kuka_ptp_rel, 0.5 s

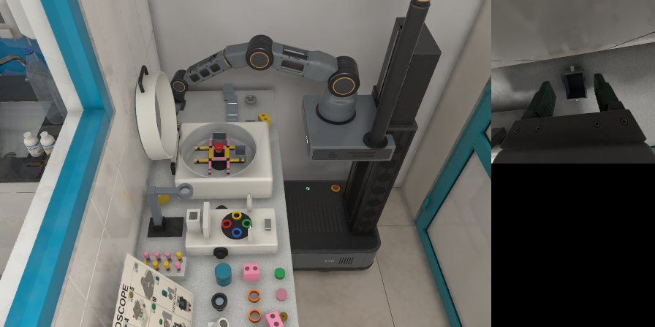R joints 6 68 54 5 35 -12, 740 -66 83, 40 1 -92, 4 -100 1, 66. Torso joints 557. Base. Camera 417 1229 1228, 0 -67 -75, -100 0 0

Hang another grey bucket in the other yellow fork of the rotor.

PTP_REL {A1 0.01, A2 3.52, A3 -1.52, A4 0.48, A5 -2.30, A6 0.00}
GRIP(31.5)
